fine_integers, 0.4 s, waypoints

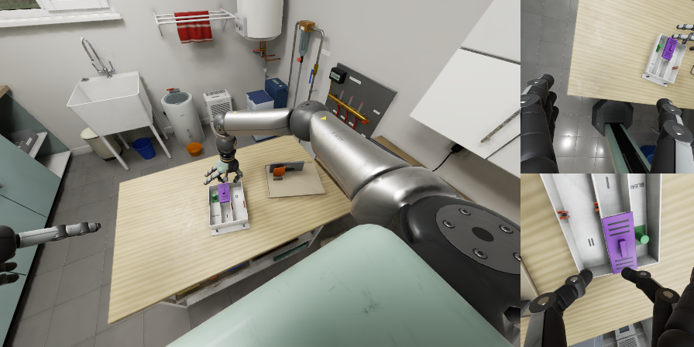R 638 -147 127, 5 8 -100, 39 91 9, 37, tips 0 -28 145, 23 102 129, 0 26 146, -23 102 129. L 417 276 425, 37 -12 -92, -1 -99 12, 126, tips 0 76 145, 23 -74 147, 0 -74 147, -23 -74 147. Base. Head -28 50. Camera 123 -34 783, 56 -31 -77, -47 -88 0
63794,-14715,12699,6281,30443,1333,3691,0,-2841,14506,2303,10237,12914,0,2621,14613,-2303,10238,12914,41661,27566,42454,29637,252,5697,12610,0,7575,14486,2303,-7408,14653,0,-7408,14653,-2303,-7408,14653,0,0,0,-4942,8724

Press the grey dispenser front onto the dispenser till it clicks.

63514,-24089,14135,12471,28426,3280,3721,0,-2835,14540,2303,10237,12915,0,2633,14606,-2303,10236,12915,41664,27449,42471,29656,252,5693,12610,0,7576,14485,2303,-7410,14652,0,-7410,14652,-2303,-7410,14652,-1,-6,2,-4939,8724
